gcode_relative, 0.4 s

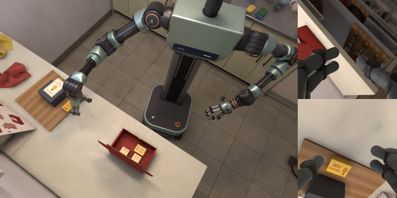R 474 -537 124, 2 -10 -99, 98 17 0, 68, tips 0 -43 145, 12 42 146, -12 42 146. L 296 206 104, 45 -63 -64, 0 71 -70, 25, tips 0 22 145, 12 -20 147, -12 -20 147. Base. Camera 847 -103 1244, -44 -5 -90, -27 96 8

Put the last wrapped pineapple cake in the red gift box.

T1 G91 G1 X-5.5 Y-62.8 Z1.1 A0.0 B-0.1 C-22.7 S68.4
T2 G91 G1 X0.0 Y0.0 Z0.0 A0.0 B0.0 C0.0 S24.1
